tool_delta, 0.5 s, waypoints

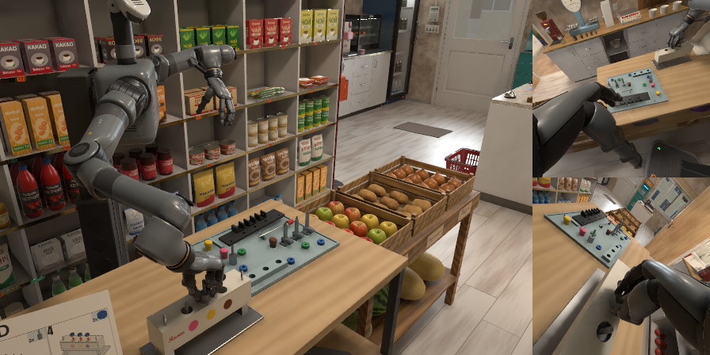R -143 625 787, 2 100 2, 71 -3 71, 15, tips 16 29 123, 25 61 124, 6 60 124, -14 43 56. L -195 396 1468, -34 92 -18, -80 -19 57, 96, tips 17 13 122, 29 -106 123, 6 -107 125, -18 -107 121. Base. Camera 1616, 0 40 92, 100 0 0

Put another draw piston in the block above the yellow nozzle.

R500499511500501500485t505532486i499484494m500484492r500500500 L501497500500500500500 B500500500
